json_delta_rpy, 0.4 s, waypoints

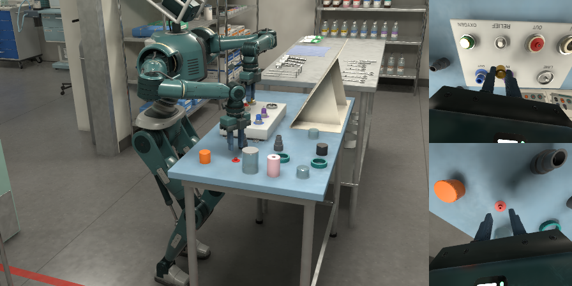R 414 -328 62, 0 0 -100, 50 86 0, 36. L 361 9 142, 0 0 -100, 18 98 0, 21. Base. Camera 945 -1804 728, -36 85 -38, 93 37 -3

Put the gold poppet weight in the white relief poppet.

{"right": {"position": {"x": 0.0, "y": 0.2, "z": 0.1}}, "left": {"position": {"x": -49.1, "y": -1.8, "z": -19.0}, "rotation": {"roll": -0.4, "pitch": 0.4, "yaw": -4.8}, "grip": 0.15}, "base": {"forward": 0.0, "left": -0.1, "turn_left": 0.0}}
